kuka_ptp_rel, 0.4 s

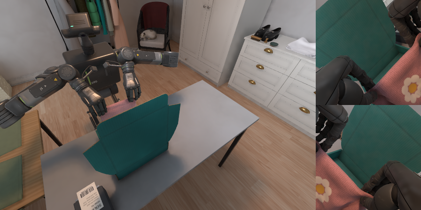R joints 106 44 -68 131 66 -88 69, 441 -85 243, 19 9 -98, 93 29 21, 2, tips 15 32 124, 22 49 125, 2 49 127, -13 47 122, -28 49 109. L joints 103 38 -66 130 64 -92 70, 442 58 243, 19 -10 -98, -93 30 -21, 2, tips 16 -31 124, 21 -48 125, 8 -49 126, -12 -47 121, -28 -49 109. Torso joints 190. Base. Camera 1006 -141 782, -59 39 -71, 56 83 -1

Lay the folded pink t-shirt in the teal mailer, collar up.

R: PTP_REL {A1 -3.17, A2 0.29, A3 -1.87, A4 -1.49, A5 -4.88, A6 3.20, A7 -1.40}
R: GRIP(0.0)
L: PTP_REL {A1 -2.15, A2 0.88, A3 -2.98, A4 -1.56, A5 -4.49, A6 4.25, A7 -1.27}
L: GRIP(0.4)
